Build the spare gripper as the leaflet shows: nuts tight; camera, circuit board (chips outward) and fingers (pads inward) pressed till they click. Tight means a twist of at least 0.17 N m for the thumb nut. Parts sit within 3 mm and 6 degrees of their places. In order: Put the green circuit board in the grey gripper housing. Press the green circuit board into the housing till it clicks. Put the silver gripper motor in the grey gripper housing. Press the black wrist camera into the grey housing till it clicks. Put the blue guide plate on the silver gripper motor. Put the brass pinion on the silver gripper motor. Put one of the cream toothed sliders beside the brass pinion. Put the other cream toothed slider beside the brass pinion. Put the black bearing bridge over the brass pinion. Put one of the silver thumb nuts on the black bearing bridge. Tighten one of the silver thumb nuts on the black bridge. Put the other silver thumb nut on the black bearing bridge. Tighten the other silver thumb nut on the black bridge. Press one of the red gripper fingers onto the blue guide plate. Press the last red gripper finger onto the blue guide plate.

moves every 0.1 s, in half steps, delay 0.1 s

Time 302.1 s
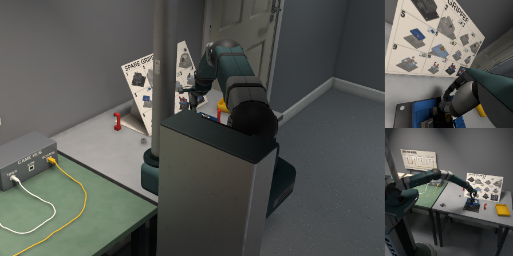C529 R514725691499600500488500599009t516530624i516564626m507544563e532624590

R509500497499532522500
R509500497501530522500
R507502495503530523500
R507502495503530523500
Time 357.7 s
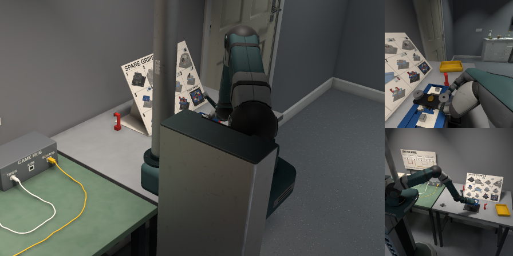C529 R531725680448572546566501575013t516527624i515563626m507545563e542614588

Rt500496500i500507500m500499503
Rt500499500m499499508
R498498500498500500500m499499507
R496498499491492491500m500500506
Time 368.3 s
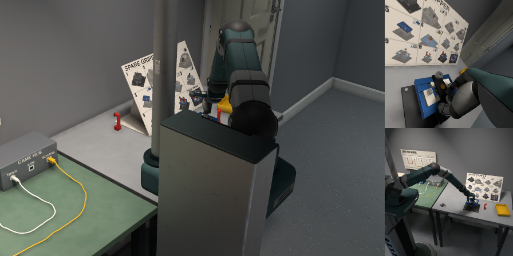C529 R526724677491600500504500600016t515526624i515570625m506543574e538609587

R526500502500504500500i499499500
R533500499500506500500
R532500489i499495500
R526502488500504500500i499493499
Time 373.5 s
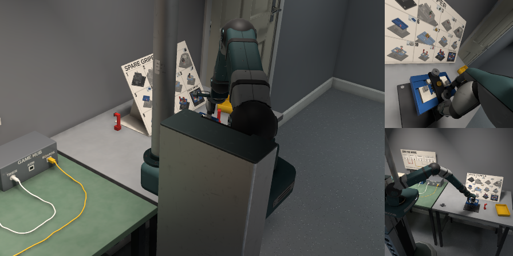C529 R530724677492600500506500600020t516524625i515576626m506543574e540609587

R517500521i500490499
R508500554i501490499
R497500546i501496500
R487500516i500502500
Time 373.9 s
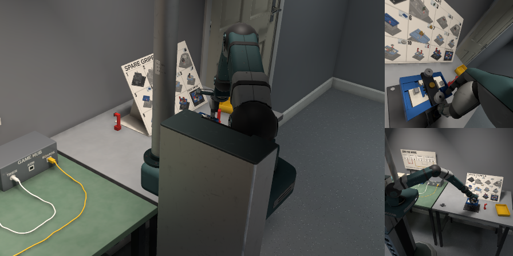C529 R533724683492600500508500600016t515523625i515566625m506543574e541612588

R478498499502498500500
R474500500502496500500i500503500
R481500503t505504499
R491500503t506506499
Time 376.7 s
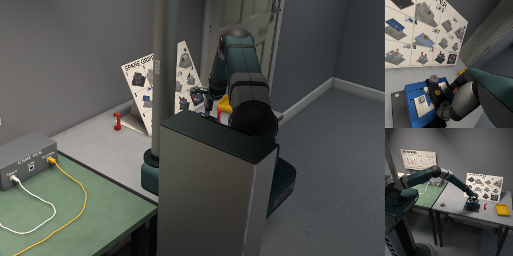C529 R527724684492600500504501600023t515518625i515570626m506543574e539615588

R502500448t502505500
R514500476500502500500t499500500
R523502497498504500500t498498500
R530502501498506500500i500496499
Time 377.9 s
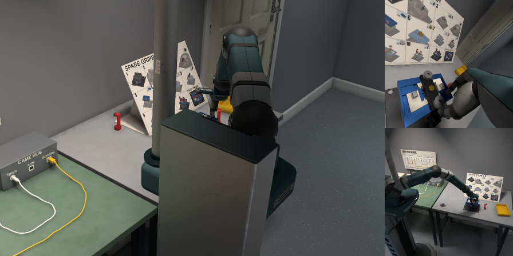C529 R532724684491600500507501600019t511522625i515567625m506543574e541614588

R472500508502496500500t505503499
R476500514502496500500t506505499
R481500489t507508499
R489500450500498500500t505510499
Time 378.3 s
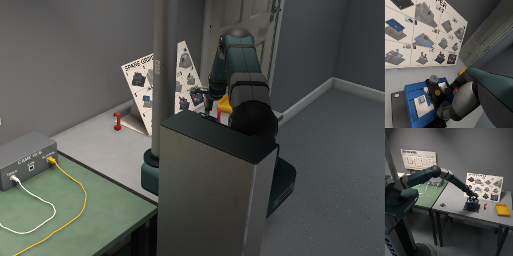C529 R527724684491600500505500600023t515518625i515569625m506543574e539615588

R502498448500500500500t501506499
R514498476500502500500t498500500
R523502497500504500500
R530502501498504500500
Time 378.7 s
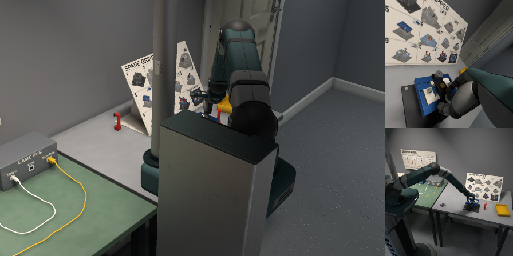C529 R527724677491600501505500600017t517526624i516573626m506543574e538609586

R532500491498504500500t499498500i499495499
R527500484500504500500i499493499
R519500509500504500500i500491499
R513500549i501490499
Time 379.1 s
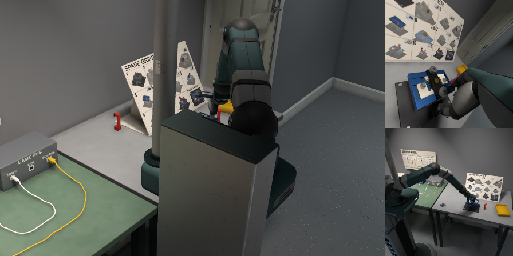C529 R533724676491600501507500600020t515524624i514574626m506543574e541608586

R500500553i501494499
R488502524500498500500i500501500
R480498501
R474498498502496500500t503503500
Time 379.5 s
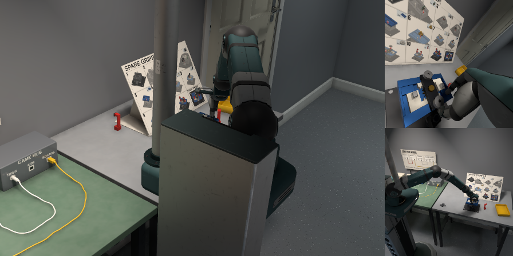C529 R533724684491600500508501600019t513521624i516567625m506543574e541614588

R473500506500496500500i500502500
R476502514500496500500t506505500
R481500489t506508500
R489500452t504510500
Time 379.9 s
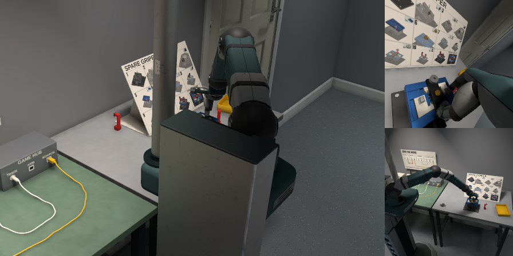C529 R527724684492600500504501600023t515518625i515570625m506543574e539615588

R502498448t501505500
R514498476t499500500
R523502497500504500500t498498500
R530502501t498498500i499496500
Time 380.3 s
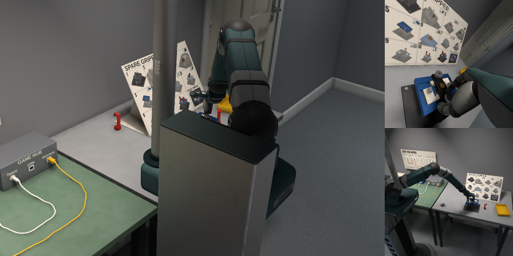C529 R527724677491600501504500600017t517526624i516573626m506543574e538609586

R532500491498504500500
R527500484498504500500t499499500i499493499
R519502509i500491499
R513502549500502500500i500489499
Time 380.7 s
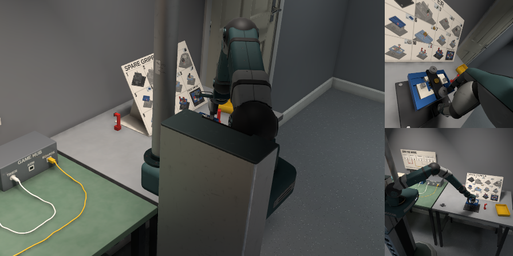C529 R533724676491600501507500600020t515524624i514575626m506543574e541608586

R500500553i500493499
R488500524i500500499
R480498501500496500500i500503500
R474498498t504503500
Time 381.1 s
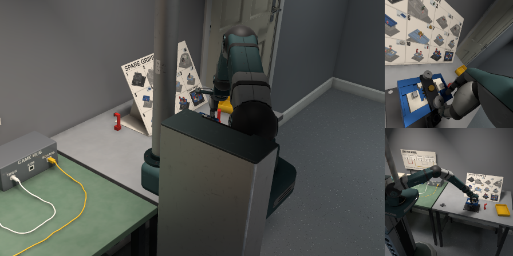C529 R532724684491600500508500600018t511522624i515567625m506543574e541614588

R472500508500496500500t506503500
R476500514t506505499
R481500489502498500500t507508499i500501500
R487500451502498500500t507511499
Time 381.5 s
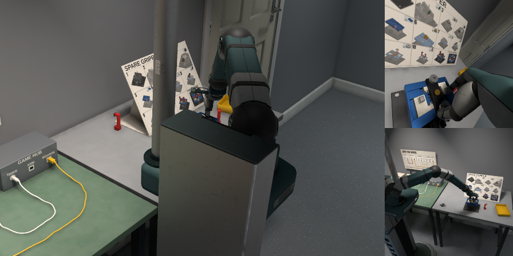C529 R527724684491600500505501600024t514517625i515569625m506543574e539615588

R502500448t502505499
R514498476500502500500t499500500
R522500499t498498500
R530502501498504500500i499496500
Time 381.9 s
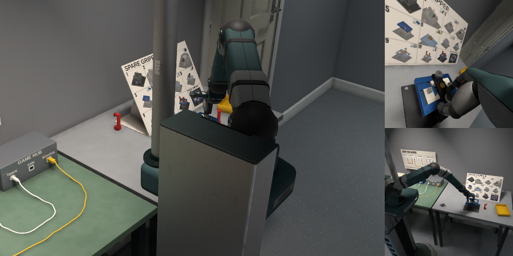C529 R527724677491600501504500600017t517526624i516573626m506543574e538609586

R534500491500506500500t498498501
R535500483500506502500i499494499
R525500510t499500500i499490498
R511500548498502500500i501489498
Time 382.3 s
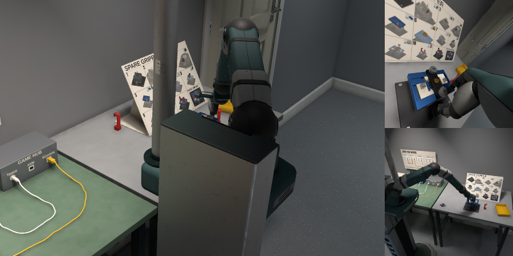C529 R533724676491600501508500600020t515523625i515573626m506543574e541608586

R498500554i500497500
R488502524500498500500i500501500
R482498501502496500500i500503501
R476498498502496500500t503504500
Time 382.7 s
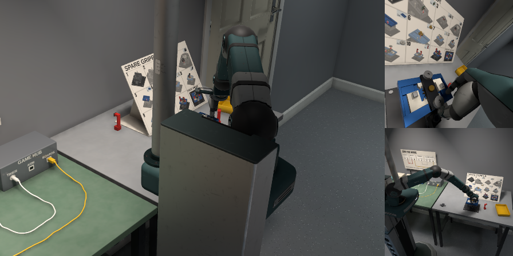C529 R532724684491600500507501600020t512521624i515568625m506543574e541614588

R479500503t504504500
Rt506505500
R492500501t509507500
Rt510508500
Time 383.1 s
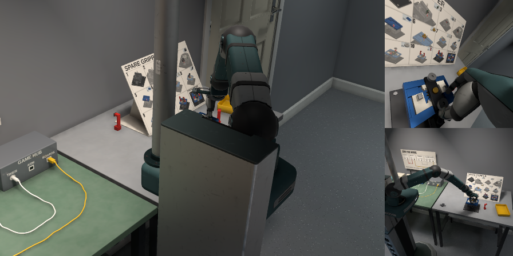C529 R530724683491600500506500600023t509519624i515570626m506543574e540614588

Rt511510500
R497500508500500500500t506509499
R490500515500498500500t503509499
R487500490t500508498
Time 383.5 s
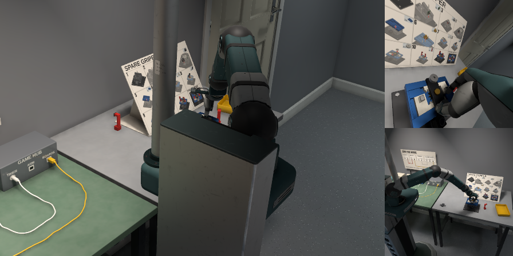C529 R528724684491600500505501600018t521523625i515570626m506543574e539614588

R490502448500498500500t498505499
R502498446t496500500
R514498476500502500500t496495501
R523502497500504500500t496495500i500498499
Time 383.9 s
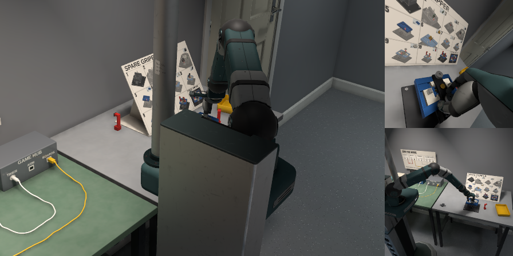C529 R527724677491600501504500600015t518529624i515574626m506543574e538609587

R528502500500504500500i499495499
R530500490500504500500i499494499
R529498482498504500500i499492498
R521500497i500490498
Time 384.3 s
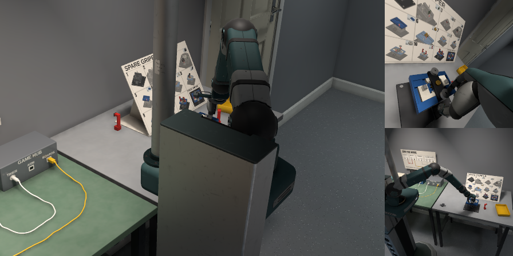C529 R531724677491600501507499600020t515525624i514576626m506543574e540609586

R511502522498502500500i501489498
R504500529i501493499
R504500517i501499500
Ri500503501
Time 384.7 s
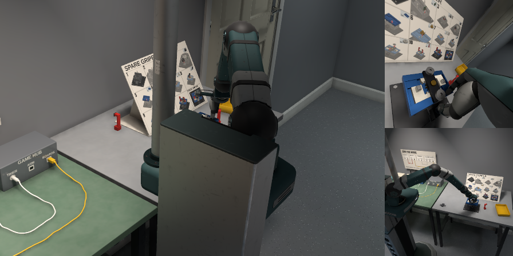C529 R533724680491600500508501600015t515524624i515566624m506543574e542611587

R500498500502500500500
R500498500
Ri500501500
Rt500498500i500502500
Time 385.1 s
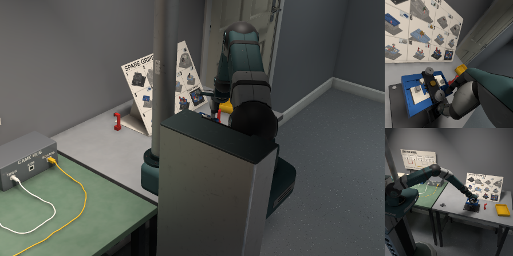C529 R534724680491600501508500600017t515524624i515569625m506543574e542611587

R490502500500498500500
R476504500500496500500
R476506500499488494500
R486506500500478486500
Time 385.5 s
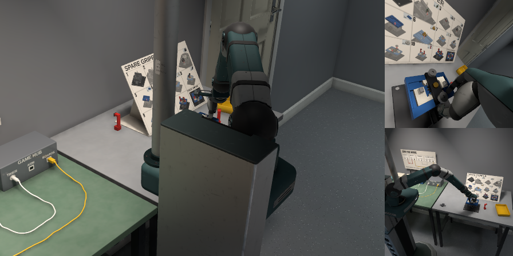C529 R530725680492600500506500600019t515523624i515571625m506543574e540611587

R494506499501472480500
R496502499501470478500
R496500499503470478500
R496500497503470478500
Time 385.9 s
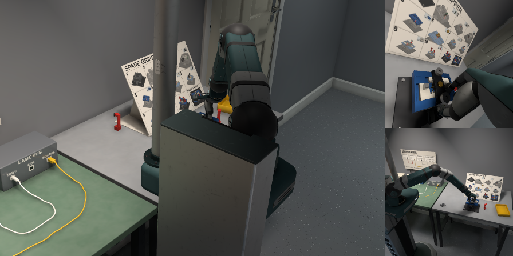C529 R530726680506600501486500599019t515523624i515571625m506543574e539613588

R496500497505470479500
R496500497505470479500
R494500497507472479500
R497502495509472479500
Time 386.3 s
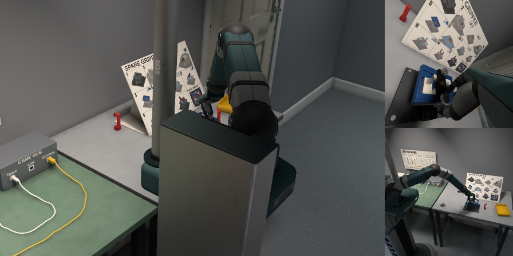C529 R530725680520598508465500594020t515523624i515571625m506543574e538612587

R498502498506480485500
hold
hold
R498500500500500500500t500501500i500499500
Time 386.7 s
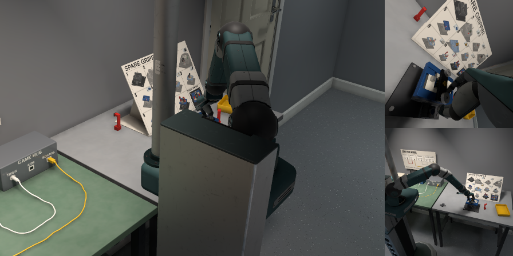C529 R530726680527595514454500589020t515523624i515571625m506543574e537611587

Rt500504500i500496500
R500500500
Ri500496500
Rt500503500i500496500
Ri500496500
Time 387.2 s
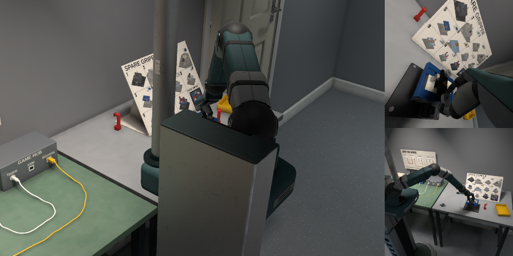C529 R529726680527595514454500589014t515526624i515568625m506543574e537611587

Rt500503500i500495500
Rt500503500i500495500
Ri500499500
Rt500499500i500498499
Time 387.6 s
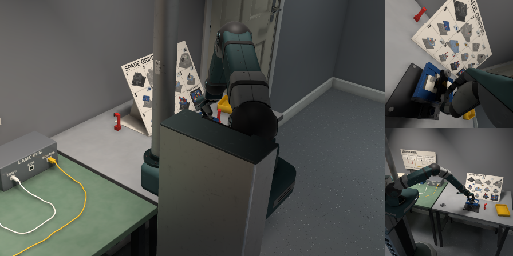C529 R529725680527595514454500589010t515529624i515565626m506543574e537611587

Rt500507498i501490497m500500498
Rt501514496i503482495m500500497
Rt502519494i504478492m500500497
R502500498497508506500m500500497
R504500501494520515500m500500497
R504500501491528521500t502518494m500500497
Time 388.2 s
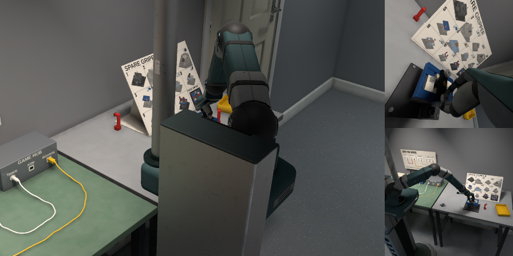C529 R529725680526596513456500590008t516531624i516563625m506544571e537611587

R504500499490530523500t502519494i503480493m500500497
R506500499493530521500m500500497
R506500499495532521500
R508500499497532522500t506519494m500500497
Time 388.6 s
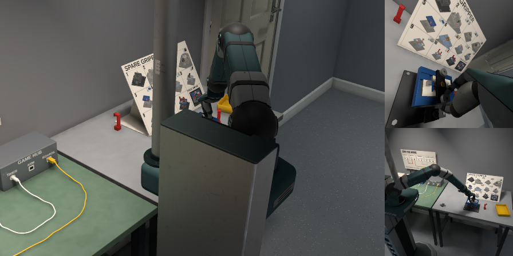C529 R529725681513599504475500597007t513531624i517563625m506544567e538612587

R508500499497532522500
R506500499498524516500
Rt509519494m500501498
hold
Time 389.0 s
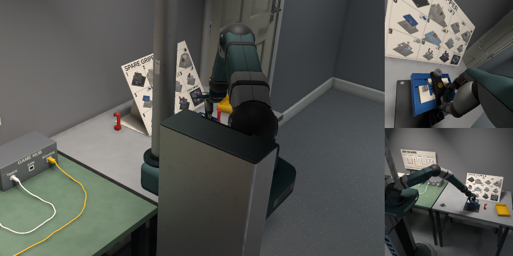C529 R529725681499600500495500600007t511531624i517563625m506544565e539612588

hold
R507502497498514510500
R507502497499526518500t510519494
R509502497501530522500
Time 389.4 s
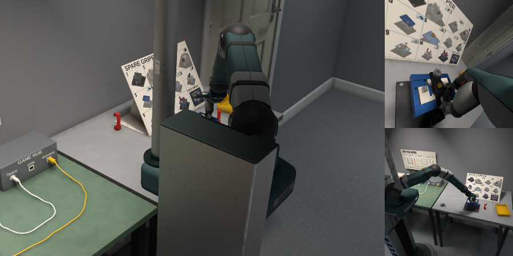C529 R529726681496600500499500600008t512531624i517563625m506545563e539612588

R509502495503532523500
R507502495505532523500t511519494
R507502495505530523500
R507502495505530523500
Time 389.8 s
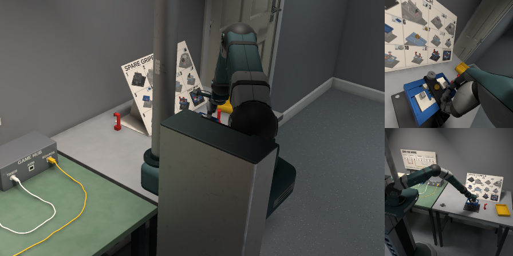C529 R530726680481598504520500598008t512531624i517563626m506545563e540612587

R507502495507528523500t512519493
R507502495504520515500
R507502497501508506500
Rt513518494
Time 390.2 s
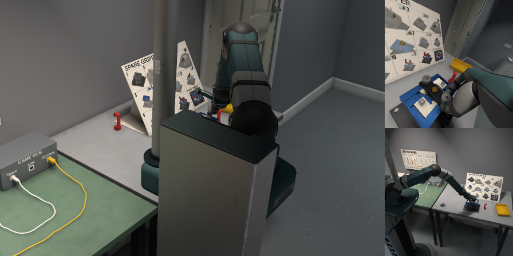C529 R530726680469594512537500593008t512531623i518564626m506545563e541611587

hold
Rt510514496i501483494
Rt503505499i500494499
Rt492498500i500502500
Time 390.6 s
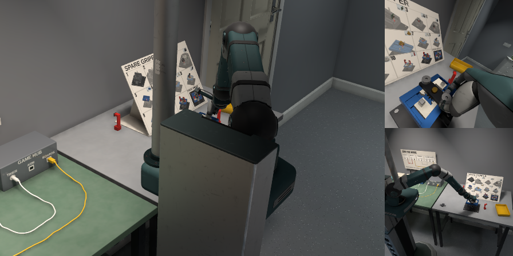C529 R530726680468594513537500593007t520532623i517563626m506545563e541611587

Rt492496500i500504500
Rt494494500i500505500
Rt498492500i499506499m500499505
Rt501494500i498505499m500500506
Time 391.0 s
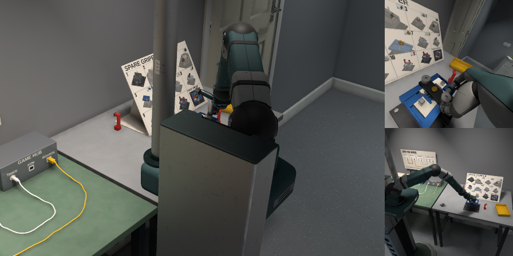C529 R530726680468594512538500593013t513528624i518568626m506545563e541611587

R500498500t502496501i498503500m500500506
R500498500500498498500i499500500m500500506
R498498502497490491500m500499505
R497498504495478483500t501500500
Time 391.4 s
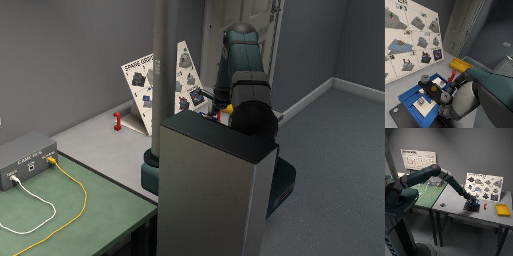C529 R530726680469594512538500593021t514522624i516572626m506544570e541611587

R495498503493472479500m500500502
R496498501493470477500
R496498501495470477500
R498498502497470477500
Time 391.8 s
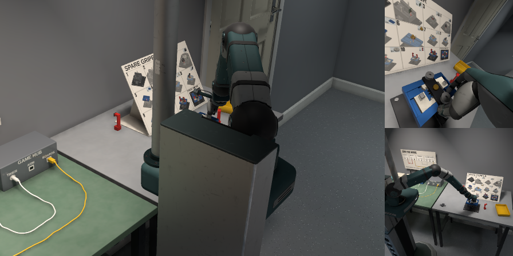C529 R530726680481598504520500598020t515522624i516572625m506543574e541612587

R496500501497470477500i499500500
R496500499499470480500
R494500499501470478500
R496500499501470478500
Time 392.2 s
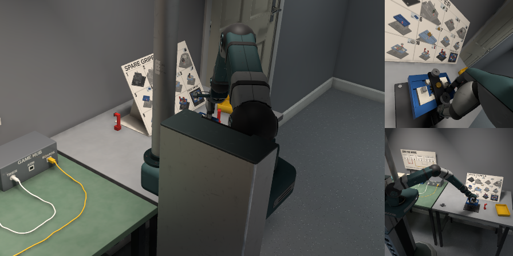C529 R530726680497600500499500600021t515522624i515572625m506544574e540612588

R496500499503470478500
R496500499503470478500
R494500497505470479500
R496500497507470479500
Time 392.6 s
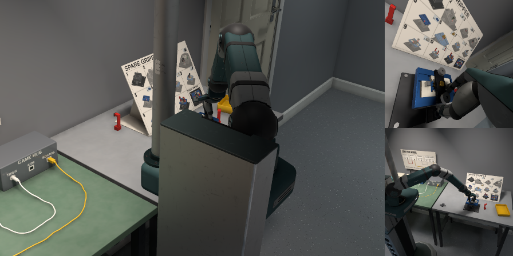C529 R530726680512599503476500597021t515522624i515572625m506544574e538612588

R496500497509470479500
R496500497509472479500
R496500497i501499500
R496500497501494496500i501498500
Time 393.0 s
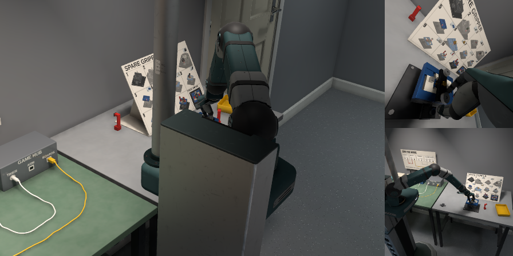C529 R530726680526596513456499590021t515522624i514572625m506544574e537612587

hold
Rt500505500i500494500
R500500498500500500500
Rt500505500i500494500
